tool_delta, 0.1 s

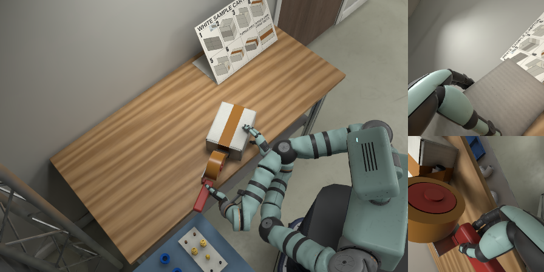R -33 1311 515, -78 -7 62, 15 94 29, 16, tips 17 23 105, 20 55 106, 3 49 104. L 140 1354 769, -61 45 65, 31 89 -33, 78, tips 13 6 105, 18 -84 105, 3 -85 105. Base. Camera 1419, -3 87 49, 100 4 0

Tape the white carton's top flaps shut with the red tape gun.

R504490503501500498484t488526489i498480492m500498499 L499504503499500500485t500500499i499512502m499510501 B500500500
